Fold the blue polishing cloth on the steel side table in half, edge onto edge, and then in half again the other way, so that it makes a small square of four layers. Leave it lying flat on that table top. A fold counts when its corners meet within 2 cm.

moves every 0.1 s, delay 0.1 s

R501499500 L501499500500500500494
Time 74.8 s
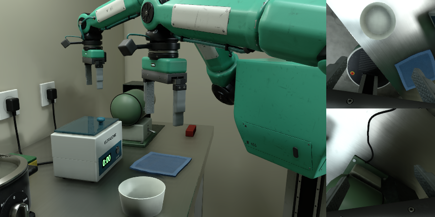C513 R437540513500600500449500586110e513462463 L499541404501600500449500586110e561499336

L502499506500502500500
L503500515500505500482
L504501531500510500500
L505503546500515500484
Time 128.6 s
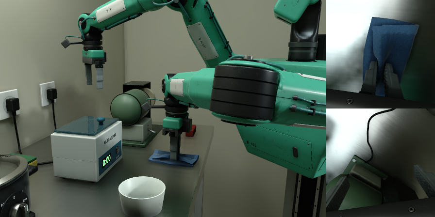C513 R437541513500600500449500586110e513463463 L509586456500600499533501594027e534520367

L499500493501500500513
L498500493
L499499494500500500506
L499499494
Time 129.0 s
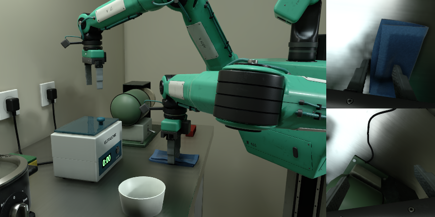C513 R437541513500600500449500586110e513463463 L508586453500600500533500594046e535521364

L500498495
L501492497
L501486500500499500500
L501487500500494500500
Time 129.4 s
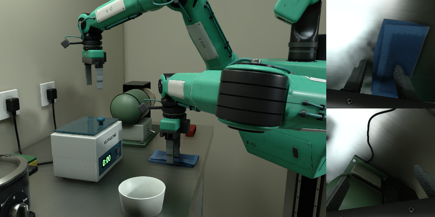C513 R437541513501600500449500586110e513463463 L507583452501600500533500595046e535519363

L502492500500487500500
L502493500500477501500
L501492501500469501500
L502491503500464500500
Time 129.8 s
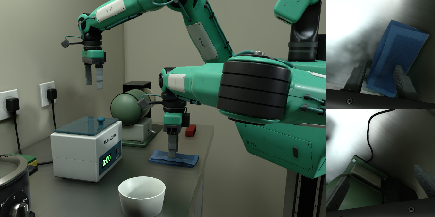C513 R437541513501600500449500586110e513463463 L507580452500600500509500600046e536517363

L502491505500461500500e501487505
L502493507500460500500e500486509
L503497509500460500500e500489507
L503501508501460500500e499493508
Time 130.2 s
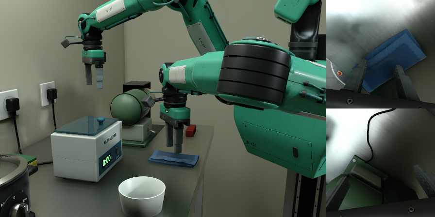C513 R437540513500600500449500586110e513463463 L508578454500600500454500589046e536512366

L502504506501460500500e499495507
L502506504500465500500
L502506502500471500500
L502504501500480500500
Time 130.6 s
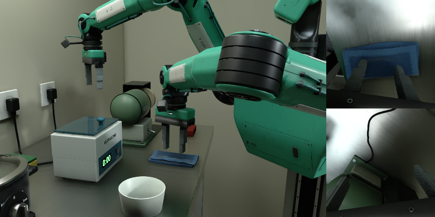C513 R437541513501600500449500586110e513463463 L508580457500600500413500549046e536508369

L501502500500487500500
L501501500
L501500500500498501500
hold
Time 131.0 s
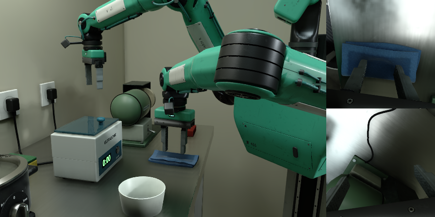C513 R437541513501600500449500586110e513463463 L508581457500600500408500538046e536508370

hold
L502499499501500500540
L502501500501498500540
L502504500500496500540
